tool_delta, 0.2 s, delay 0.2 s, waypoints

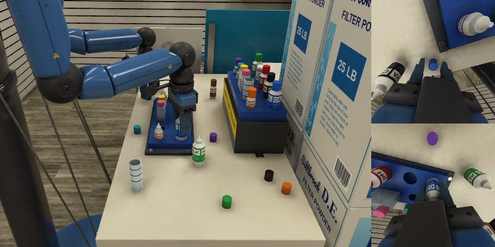R -7 500 845, 0 100 0, 42 0 -91, 34. L -142 542 1176, 0 100 0, -49 0 -87, 42. Base. Camera 566, 1 50 87, 100 -1 0

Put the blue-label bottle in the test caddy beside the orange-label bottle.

R501500517500500500509 L500500506499500500461 B500500500
